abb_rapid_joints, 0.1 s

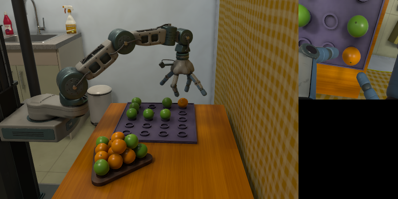R joints 16 -45 49 50 1 82 -26, 665 202 101, 0 0 -100, 58 81 -1, 58, tips 0 -38 158, 124 0 138, 0 38 157, -124 0 138. Torso joints 464. Base. Camera 650 -1096 580, -10 92 -37, 99 10 -3
MoveAbsJ [15.6,-44.6,48.9,49.8,0.5,81.6,-25.7], vmax, fine, tool0;
g_MoveTo 57.5;
Set_thumb [0.0,-38.3,157.9];
Set_index [123.7,0.0,138.2];
Set_middle [0.0,38.2,157.3];
Set_ring [-124.0,0.0,137.9];
Set_torso [464.1];
Set_base [0.0,0.0,0.0];

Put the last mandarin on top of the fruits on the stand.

MoveAbsJ [14.5,-43.9,50.7,49.1,0.9,80.1,-25.9], vmax, fine, tool0;
Set_thumb [0.0,-38.2,158.0];
Set_index [122.9,0.0,138.9];
Set_middle [0.0,39.1,157.2];
Set_ring [-123.2,0.0,138.6];
